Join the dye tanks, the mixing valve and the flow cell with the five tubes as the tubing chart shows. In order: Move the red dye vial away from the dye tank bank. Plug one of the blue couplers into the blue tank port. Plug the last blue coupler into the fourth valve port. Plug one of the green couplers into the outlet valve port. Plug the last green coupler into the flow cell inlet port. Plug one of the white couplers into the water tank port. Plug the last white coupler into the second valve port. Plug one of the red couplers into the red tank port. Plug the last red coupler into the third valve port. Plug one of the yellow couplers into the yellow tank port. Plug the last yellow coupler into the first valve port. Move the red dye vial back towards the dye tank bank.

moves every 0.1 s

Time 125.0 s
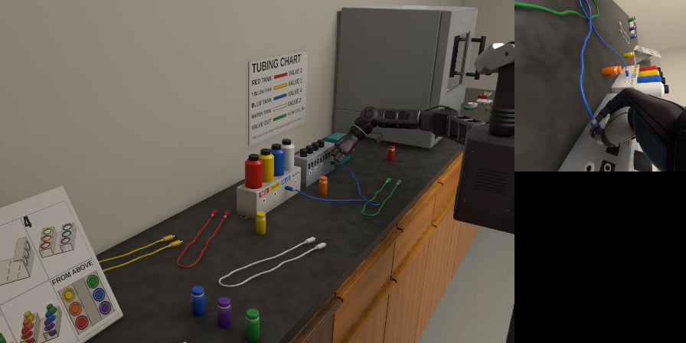C521 R575652672459585534447509415003t512529604i513551605m505537555r492535548l482535544e657606642

R495499502500498499500
R495499503500499499500
R495500502
R496499501
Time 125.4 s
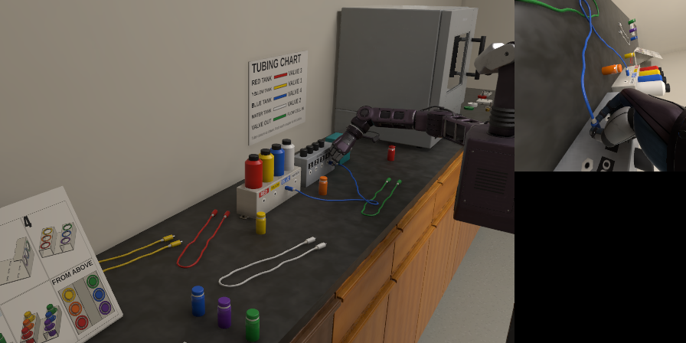C521 R573652673460586533449509414003t513529603i513551604m505537555r492535548l482535544e653606641

Rt501505499i501494499
Rt500507498i501492498m500500499
Rt500508498i501491498r500501499
Rt499509497i501489496l500500499
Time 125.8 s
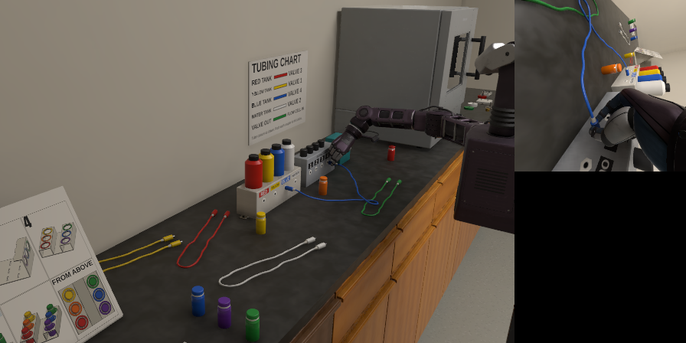C521 R572652673460586533449509414002t514529604i514551605m505537554r492535548l482535544e652606641

R499500500t500517494i503482493
R497500502t502525488i505474487
R496500502m500500499
R494500502t502526488
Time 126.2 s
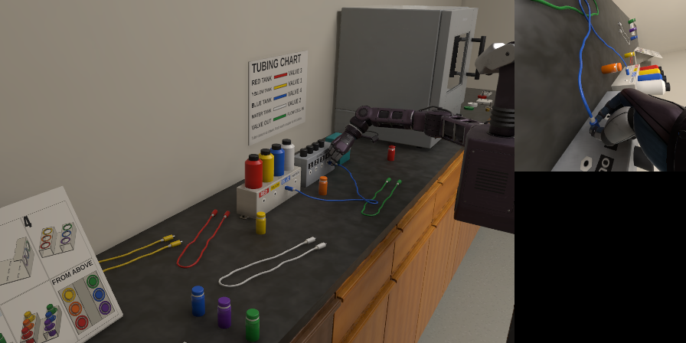C521 R572652674460586533449509414000t514531603i514550605m505537554r492536548l482535543e651606641

R495500502i504474486
Rt501525488i505474486
hold
hold
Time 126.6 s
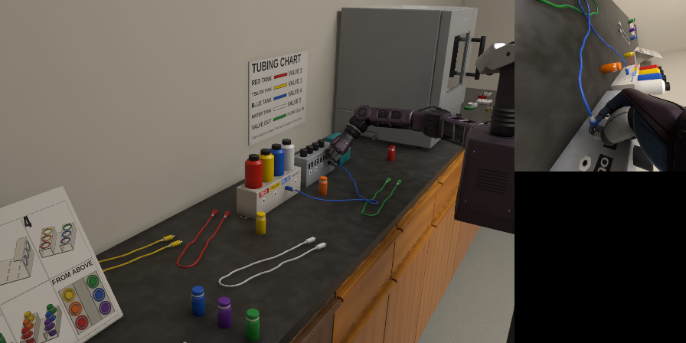C521 R572652674460586533449509414000t515531603i514550605m505537553r492536548l482535543e650607641

R495501503
R494501503
R493501504
R493501504t498524488r499500499
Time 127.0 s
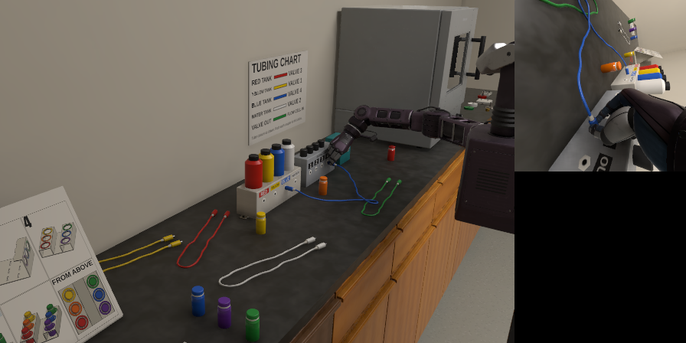C521 R571652675460586533449509414000t516532603i514549605m505537553r492536548l482535543e648607640

hold
Rt501519490i504479489
R499504501
R501504499
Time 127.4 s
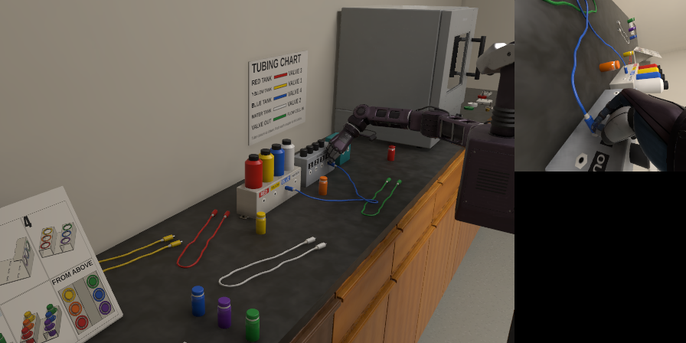C521 R570651675460586533449509414000t515536602i514546603m505537553r491536547l482535543e647606640

R503503497t501520490i504478488
R505503496e509497503
R505503496
hold
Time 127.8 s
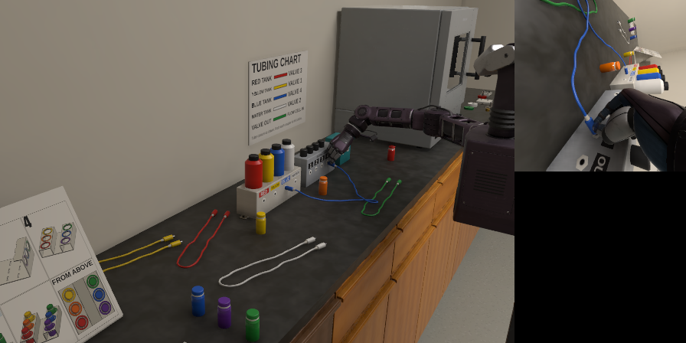C521 R571651674460585533449509415000t512536602i514545604m505537553r491536547l482535543e651605641

R504502497
Rt504515492i504483491
Rt503509496i502488494r500500501
R501502500t502496504i499507502m500499510r501498509l501498507
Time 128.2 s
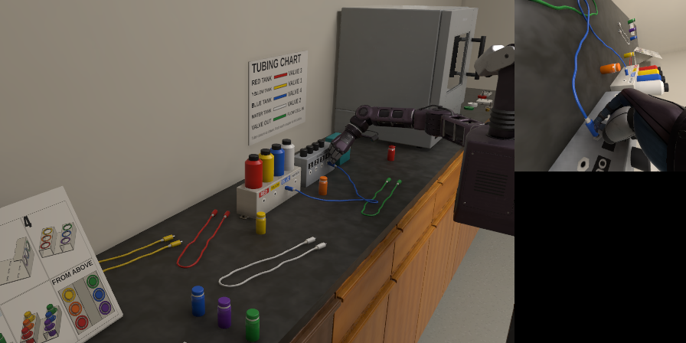C521 R572651673460585533449509414000t510538601i514544603m505537553r491536547l482535543e652605641

Rt502497504
R500502500t502481503i499515502
Rt502479501i499514501m500500502r500500502l500500502
R499502500t502477499i499509500m500501500
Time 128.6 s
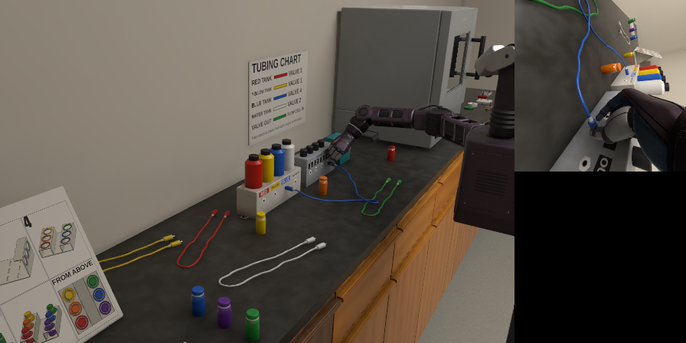C521 R572652674460586533449509414010t512525605i513558606m505536562r492534556l482533550e651606641

Rt501490499
Rt500499500
hold
R502495497
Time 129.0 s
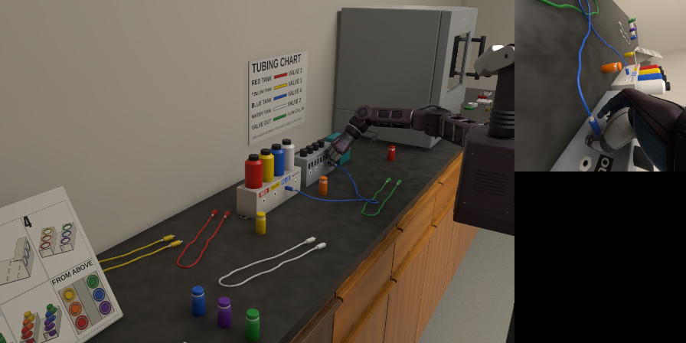C521 R572652674460586533449509414020t513516604i512561605m505537562r492534556l482533550e651606641

R505488496
R507482494
R508480493
R506484494
